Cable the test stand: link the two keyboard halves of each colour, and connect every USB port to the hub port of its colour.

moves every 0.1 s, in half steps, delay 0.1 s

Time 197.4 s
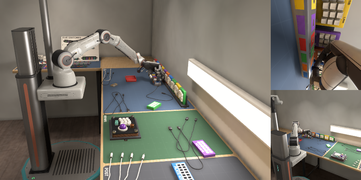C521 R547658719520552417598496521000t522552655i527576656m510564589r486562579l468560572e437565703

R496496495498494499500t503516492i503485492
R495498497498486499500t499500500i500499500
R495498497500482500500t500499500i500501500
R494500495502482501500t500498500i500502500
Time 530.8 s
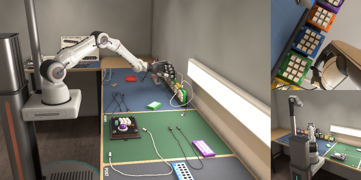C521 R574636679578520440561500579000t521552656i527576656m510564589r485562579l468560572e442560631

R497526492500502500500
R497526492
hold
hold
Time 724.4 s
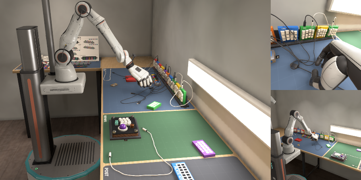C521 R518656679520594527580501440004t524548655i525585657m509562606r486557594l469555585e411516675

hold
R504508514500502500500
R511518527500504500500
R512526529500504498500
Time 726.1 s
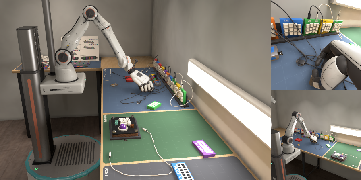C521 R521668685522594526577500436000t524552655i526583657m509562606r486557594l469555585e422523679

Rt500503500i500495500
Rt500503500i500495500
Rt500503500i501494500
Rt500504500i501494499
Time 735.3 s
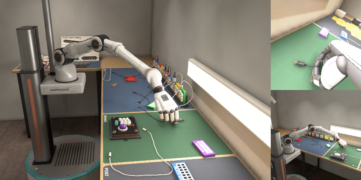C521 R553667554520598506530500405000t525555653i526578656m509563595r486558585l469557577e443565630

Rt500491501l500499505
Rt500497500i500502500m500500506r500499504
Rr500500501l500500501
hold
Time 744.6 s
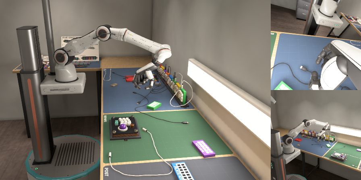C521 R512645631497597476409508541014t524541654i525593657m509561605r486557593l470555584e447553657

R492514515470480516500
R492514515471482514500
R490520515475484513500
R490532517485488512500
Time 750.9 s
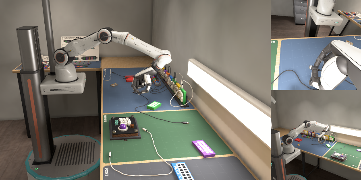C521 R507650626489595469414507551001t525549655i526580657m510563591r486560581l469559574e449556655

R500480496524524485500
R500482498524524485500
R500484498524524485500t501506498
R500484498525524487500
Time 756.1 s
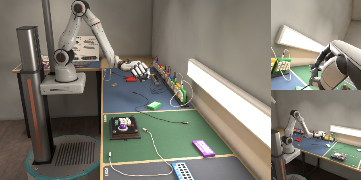C521 R519625625563571468542434438002t526549655i526580657m510564589r485561580l468560573e407514669

R504494502524526497500
R504494502524526497500
R504494502526526497500
R504494500526524495500
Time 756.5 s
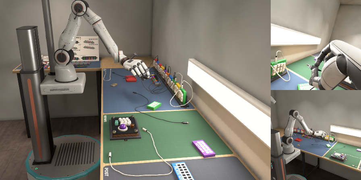C521 R520624626559575469526446420002t526549655i526580657m510564589r485561580l468560573e406514672

R504494500522520495500
R502494500514512496500
R500496500
hold
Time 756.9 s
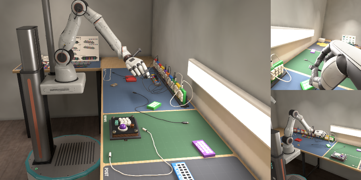C521 R521623626557577473511459409002t526549655i526580657m510564589r485561580l468560573e406514673

Rt501504498i501495498
Rt500503499i500497499m500499501l501499500 B500501500
Rm500499502r500499502l501499502 B500509500
Rm500499503 B500524500
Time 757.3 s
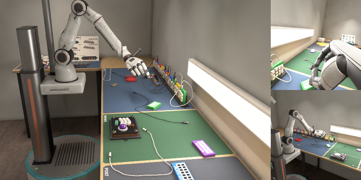C521 R521623626557577473511460409002t526549655i526580657m510564589r485561580l468560572e406514673

Rm500500503r500499502l501499502 B499539500
B499547501
Rr500500501 B499547501
Rl501500501 B499537500
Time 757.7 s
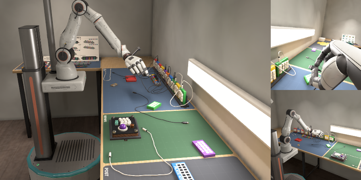C521 R519623641557577473512460409001t525549655i526580657m510563593r485560582l469558575e403514688

B500522500
R499500494
hold
hold
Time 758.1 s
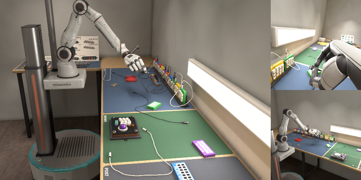C521 R518623653557577472511459410001t525549655i526580657m510563593r486560583l469558575e402514699

hold
hold
hold
hold
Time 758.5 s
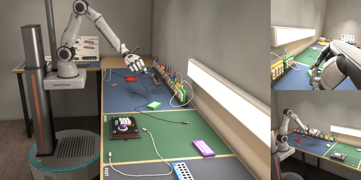C521 R518623652557577473512459409001t525549655i526580657m510563593r486560583l469558575e402514698

R498500518
R499502540
R502504564
R504504580
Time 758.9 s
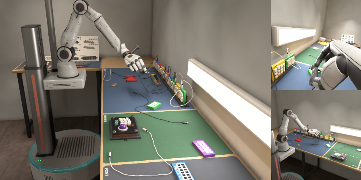C521 R518624656557577473512459409001t525549655i526580657m510563593r486560583l469558576e402514700

R503506594i501496498r500500499l501500499
R504508600t501504498i501495497m500500498r500500498l500501498
R504508602t501505498r500501497
R504510604t501506498i501494497m500500497l500501498
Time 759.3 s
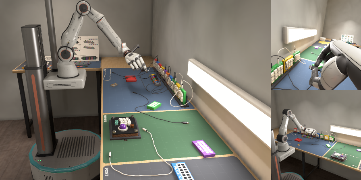C521 R519625676557577472511459410001t525549655i526580657m510563592r486560582l469558575e405515707

R506510604
R506510604t501507497r500501499
R506510602m500501499
R506510602
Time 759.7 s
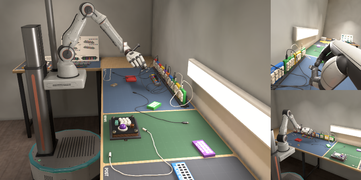C521 R520627699557577472511459410001t526549655i526580657m510563590r486561580l469559573e409519716

R506512600
R508514602
R508516602
R510516602
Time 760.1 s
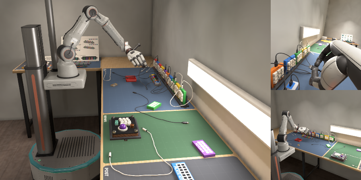C521 R522630721557577472511459410002t526549655i526580657m510564589r486561580l469559573e413525727

R510518600502498502500
R510520602
R512524599
R516526597
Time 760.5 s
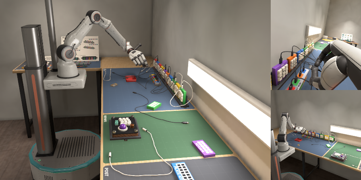C521 R524634744557578472511459410002t526549655i526580657m510564589r486561580l469559573e418534739

R517532593
R521538588
R524546582
R528552569
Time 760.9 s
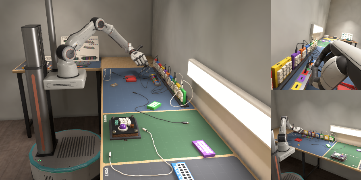C521 R528642765556578472511459410002t526549655i526580657m510564589r486561580l469559573e422549752

R526552551
R524544529t499507497i501493497
R520532512
R515524504
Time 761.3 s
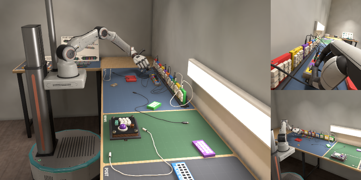C521 R533653777556578471511459410002t525549655i526580657m510564589r486561580l469559573e426567759

R508512499
Rt501505498i501494497r499500499
Rt501504499i501496498m500499501r499500500
Rm500499503r500499502l501499501
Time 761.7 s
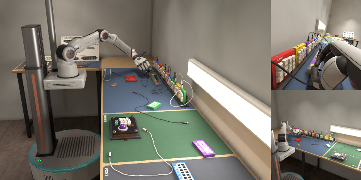C521 R535657778557578472512459409001t524549655i526580657m510564589r486561580l469559573e428571760

Rl501499502
Rm500500503r500499502l501499502
hold
R500496496
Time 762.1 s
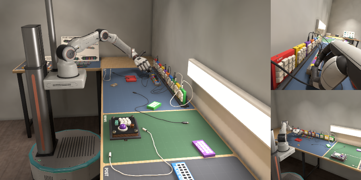C521 R535657778557578473512459409001t524549655i526580657m510563592r486560582l469558574e428570759

hold
R498498496
hold
hold
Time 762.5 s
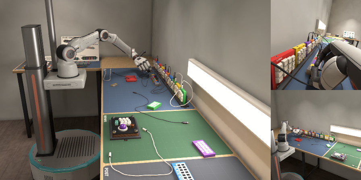C521 R535657777557578473512459409001t524549655i526580657m510563593r486560582l469558575e428570759

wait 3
R500508496
R500518496t500503498m499499501r500500501l501500501
R500520496m499499502r500499502l501499502
R500516498t500503499m500499503r500499502
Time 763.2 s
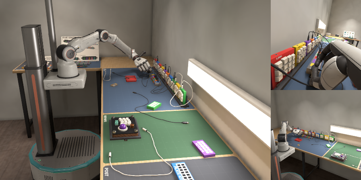C521 R536659777557578473512459409001t524549655i526580657m509563593r486560583l469558575e428572760

R498512498r500499502l501500502
R498508496
R499504494
R499504490
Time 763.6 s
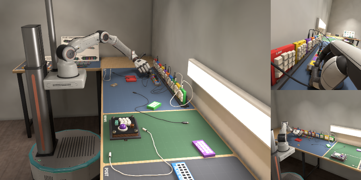C521 R536662777557577473512459409001t524549655i526580657m509562596r486559585l470557577e428574760

R498504486
R500504482500500498500
R500502484501498494500
R498502486503496488500t501505497m500500499r500500499l500500499
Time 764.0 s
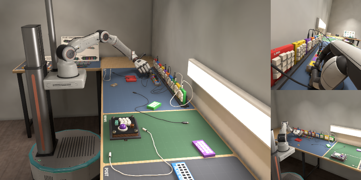C521 R536662775558577473512459409000t524548656i527577654m509562596r486559586l470558578e429572759

R498502486502494486500t501506497
R499500490501494488500r500501498
R498500498501496492500m500501499l501500499
R497496504
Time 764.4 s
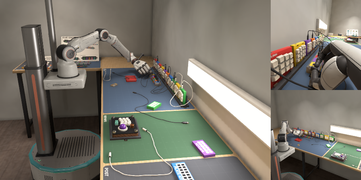C521 R536662775565572476512459409001t524547656i527575654m509562595r486559584l469557577e428569759

R497490506
R499484506
Ri500499500
Rm500500501r500500501l500500501
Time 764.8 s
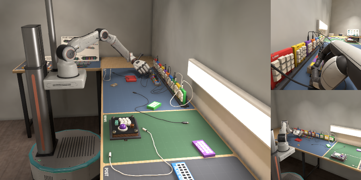C521 R536660776567571477512459409000t524550655i527577655m509563594r486559584l470557576e427569759

R498498498m500499502
Rr500499502
hold
hold
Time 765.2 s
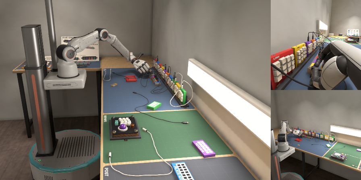C521 R536660776567571477512459409000t524551654i526578656m509562596r486558585l469557577e427569759

R498490500t500504499i500496499l501500501
R498484502t501507497i501494497m500501499r499501498l501500499
R498482502t501509496i501492496m500501497r499501497l500501497
R498484502m500500496r500501496l500501497
R498488500m500500496r500501497l500501497
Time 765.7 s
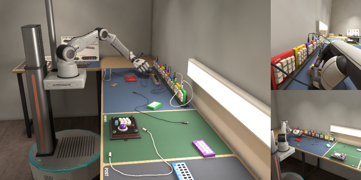C521 R536658777567571477512459409000t524552654i526577656m509563595r486559584l469558576e426568759

Rm500501497r500501497
Rm500501497r500502498
hold
R498494498t502510496i502491496
R496478497498500502500t502514494i502488494
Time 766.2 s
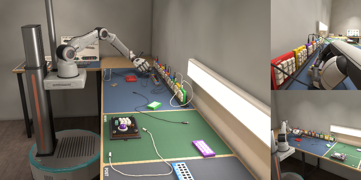C521 R536656777567571477512459409000t524552654i526576655m510563589r486561580l469559573e426567759

R493462493495496505500r499500499
R495458491487492512500t503517492i503486492
R497466488480488519500i503485492l500501499
R498474486477486523500t503520490i503482490
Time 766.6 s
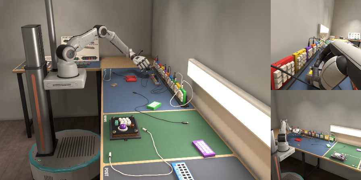C521 R535650776564573475517455412000t524552655i526576656m510563589r485561580l469559573e425562758

R498478486475484523500t504522488i503479487m500501500
R501480488475484523500t504525486i503477485
R501484488476486521500t505528484i504474482
R502486486476484521500t506531481i506472479
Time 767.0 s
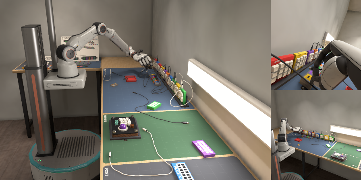C521 R535646774554578468535445425000t523553655i527576657m510564589r485561579l468560572e424556755

R500488486476484521500
R501488488476484521500
R503490490477484523500
R503492488477486523500
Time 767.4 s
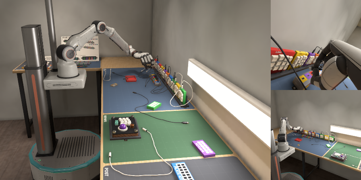C521 R535644771545579459553439441000t523553655i527576657m510564589r485561579l468560572e423553753

R502494486476484521500
R503494488476484521500
R503494488476484521500
R503496488477484523500
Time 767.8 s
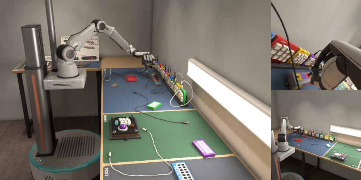C521 R535643768536578449570441460000t523553655i527576657m510564589r485561579l468560572e424551752

R503498488477484523500
R505498487476484521500
R505498489476484521500
R505500489479484523500
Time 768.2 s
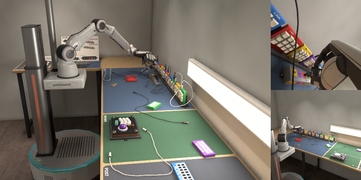C521 R536642765530573438583448480000t523553655i527576657m510564589r485561579l468560572e424550750

R505502487479484523500
R505506487476484521500
R505508489476484521500
R507510489477484523500
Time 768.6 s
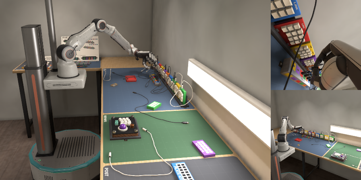C521 R537643762525565428592462498000t523553655i527576657m510564589r485561579l468560572e425549749

R509514489478484521500
R509524489482486518500
R509530491486490514500
R509528493491494507500
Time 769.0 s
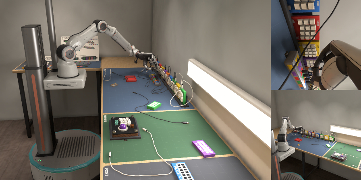C521 R539646760524556421597479514000t523553655i527576657m510564589r485561579l468560572e427552749

R508524497498496502500
R502514498t506527484i505474482m500500499r500501499
Rt505523487i504478486m500501497r500502497l500501498
Rt504519490i503482489
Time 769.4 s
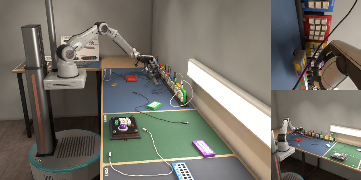C521 R541652759524553419597483518000t523553655i527576657m510564589r485561579l468560572e429555749

Rt503515492i502486491
R500498498502500498500i502486492m500500501r500500501l501499501
R502500498503502488500
R502504500504504479500
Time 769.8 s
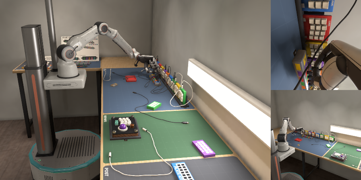C521 R541652759525554419597482518000t522553655i526576657m510565586r486562577l468561570e429555749

R500504500502502484500t504517492i503484491m500499502r500499501
Rt504520490i503482489l501500501
R498498498t505523487i504479486
Rt504519490i503482489m500500499r499501499l501500500
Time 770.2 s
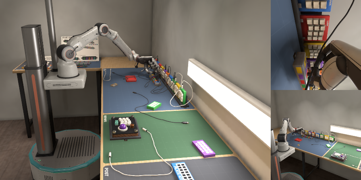C521 R542652759529552420595472516000t523553655i527576657m510564589r486561579l468560572e429557750

Rt503515492i502486491
hold
R500500496
R500506496500500502500i502486492m500500501r500500501
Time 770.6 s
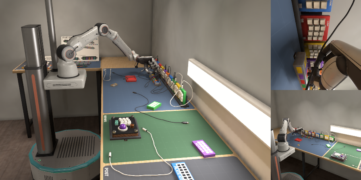C521 R542653759529552420595472516000t523553655i527576657m510564588r485562578l468560571e429558751

R500506496
R498502498
R498498498
hold
hold
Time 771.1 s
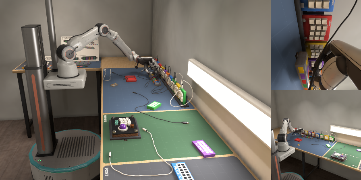C521 R542654759529552420595473516000t522553655i526576657m510564589r485562579l468560572e430558751

R498500498
R496502500502500500500
R498504500
R498504498
R500502496
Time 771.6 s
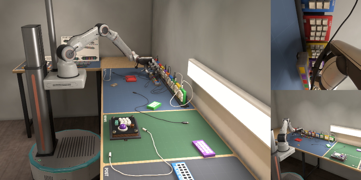C521 R541655760529553420595473516000t523553655i526576657m510564589r485562579l468560572e430559751

R500500496
R500500496
R500500496
R500500496500504500500t504518490i503483489l501500501
